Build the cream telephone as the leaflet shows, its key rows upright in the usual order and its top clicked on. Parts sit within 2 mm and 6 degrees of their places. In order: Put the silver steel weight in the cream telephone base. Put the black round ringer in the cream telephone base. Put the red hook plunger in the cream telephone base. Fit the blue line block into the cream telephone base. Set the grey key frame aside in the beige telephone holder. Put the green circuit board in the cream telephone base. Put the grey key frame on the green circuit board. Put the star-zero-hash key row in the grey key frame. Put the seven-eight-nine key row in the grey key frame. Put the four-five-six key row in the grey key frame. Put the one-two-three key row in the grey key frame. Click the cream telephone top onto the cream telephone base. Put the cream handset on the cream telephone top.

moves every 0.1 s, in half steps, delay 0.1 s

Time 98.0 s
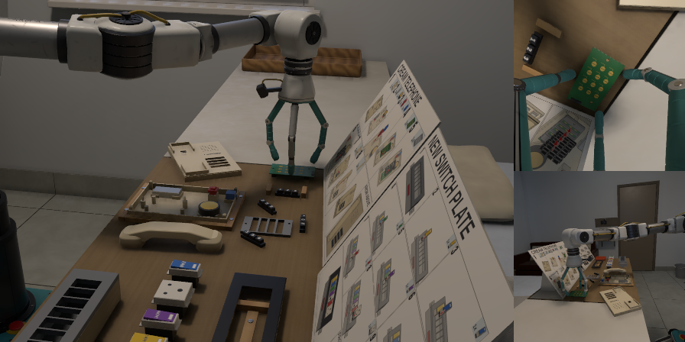C523 R522619546500600500516500599083t500452699i541524700m458524699e441546501

R496508501
hold
hold
hold
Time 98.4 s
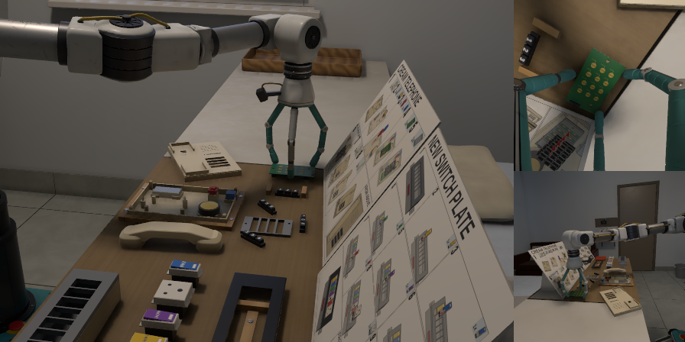C523 R522621546500600500516500599083t500452699i541524700m458524699e441547501

Rt500503500i498499500m503499500
Rt500508500i493496500m507496500
Rt500512500i490494500m510494500
Rt500512500i490494500m510494500
Rt500503500i497498500m503498500
Rt500507498i491494498m508495498
